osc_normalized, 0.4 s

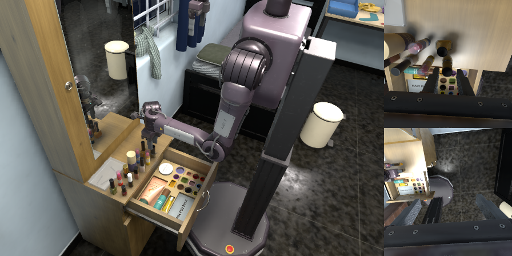R 391 -209 1242, 0 0 -100, 0 -100 0, 110. L 421 140 803, 0 0 -100, 0 -100 0, 33. Base. Camera -35 886 1730, 25 -69 -68, -91 -41 8

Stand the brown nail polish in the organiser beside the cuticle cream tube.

[0.000, 0.000, 0.000, 0.000, 0.000, 0.000, -1.00, 0.005, 0.013, -0.094, 0.000, 0.000, 0.000, 0.39, 0.000, 0.000, 0.000]
